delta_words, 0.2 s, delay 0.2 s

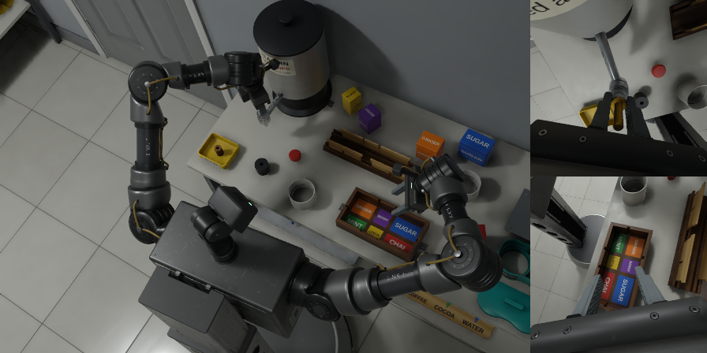R 79 1621 731, -53 85 5, 9 0 100, 50. L -294 1602 1067, 0 100 1, 43 0 -90, 22. Base. Camera 2540, -15 88 45, 99 17 0

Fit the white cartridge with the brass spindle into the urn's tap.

R right 0 tipaway 0 L down 9 tipaway 0 close 22 B500500500
